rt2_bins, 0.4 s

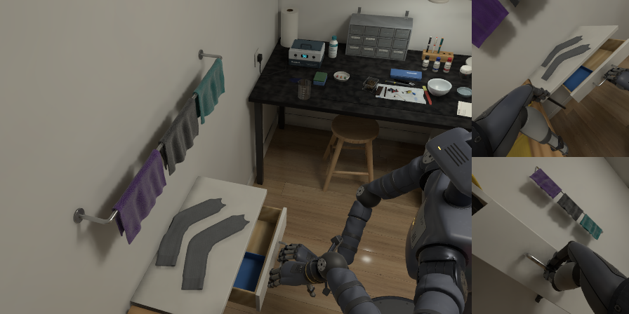R 543 4 46, 88 0 -47, 47 3 88, 0, tips 16 42 123, 20 52 124, 6 50 124, -12 55 122, -28 54 110. L 441 260 327, 0 0 -100, -99 16 0, 96, tips 15 12 123, 21 -106 124, 4 -106 125, -13 -107 122, -28 -104 102. Base. Camera 321 918 1458, 28 -68 -68, -94 -33 -6

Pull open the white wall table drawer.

0 110 128 128 128 128 127 255 128 128 128 128 128 128 128 128 128 128 128 128 128 128 128 128 128 128 128 128 128 0 128 128 128 128 128 128 128 128 128 128 128 128 128 128 128 128 128 128
